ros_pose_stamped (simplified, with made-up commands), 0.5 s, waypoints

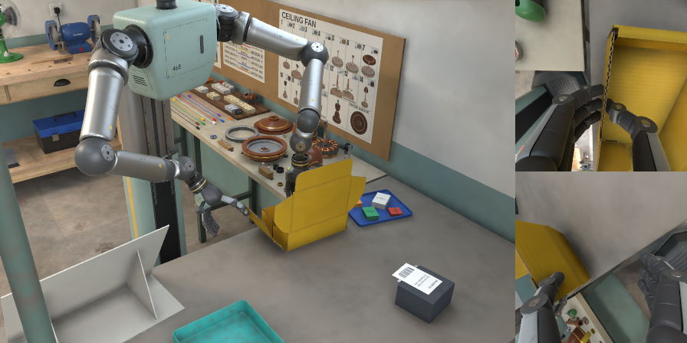R 365 -95 871, 53 29 -80, -70 -39 -60, 113, tips 0 -66 145, 23 65 147, 0 65 147, -23 65 147. L 469 162 856, 0 -1 -100, 93 -37 1, 0, tips 0 11 144, 23 -4 146, 0 -4 146, -23 -4 145. Base. Camera 1297 -1147 1834, -53 69 -48, 79 61 0
right_pose: {position: {x: 0.3650, y: -0.0946, z: 0.8709}, orientation: {x: -0.819, y: 0.479, z: -0.162, w: 0.272}}
right_gripper: {position: 0.1126}
right_thumb: {thumb_x: 0.0000, thumb_y: -0.0658, thumb_z: 0.1455}
right_index: {index_x: 0.0230, index_y: 0.0647, index_z: 0.1469}
right_middle: {middle_x: 0.0000, middle_y: 0.0645, middle_z: 0.1466}
right_ring: {ring_x: -0.0230, ring_y: 0.0650, ring_z: 0.1469}
left_pose: {position: {x: 0.4691, y: 0.1617, z: 0.8565}, orientation: {x: 0.829, y: 0.559, z: -0.003, w: 0.007}}
left_gripper: {position: 0.0000}
left_thumb: {thumb_x: 0.0000, thumb_y: 0.0110, thumb_z: 0.1437}
left_index: {index_x: 0.0230, index_y: -0.0037, index_z: 0.1458}
left_middle: {middle_x: 0.0000, middle_y: -0.0043, middle_z: 0.1457}
left_ring: {ring_x: -0.0230, ring_y: -0.0042, ring_z: 0.1452}
base: {forward: 0.0000, left: 0.0000, turn_left: 0.000}

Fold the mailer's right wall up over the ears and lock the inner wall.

right_pose: {position: {x: 0.4322, y: -0.0595, z: 0.8913}, orientation: {x: -0.873, y: 0.286, z: -0.122, w: 0.376}}
right_gripper: {position: 0.0810}
right_thumb: {thumb_x: 0.0000, thumb_y: -0.0532, thumb_z: 0.1447}
right_index: {index_x: 0.0230, index_y: 0.0447, index_z: 0.1468}
right_middle: {middle_x: 0.0000, middle_y: 0.0431, middle_z: 0.1465}
right_ring: {ring_x: -0.0230, ring_y: 0.0443, ring_z: 0.1469}
left_pose: {position: {x: 0.4691, y: 0.1631, z: 0.8534}, orientation: {x: 0.829, y: 0.560, z: -0.006, w: 0.008}}
left_thumb: {thumb_x: 0.0000, thumb_y: -0.0066, thumb_z: 0.1351}
left_index: {index_x: 0.0230, index_y: 0.0098, index_z: 0.1391}
left_middle: {middle_x: 0.0000, middle_y: 0.0022, middle_z: 0.1432}
left_ring: {ring_x: -0.0230, ring_y: 0.0064, ring_z: 0.1399}
base: {forward: 0.0000, left: -0.0002, turn_left: 0.000}
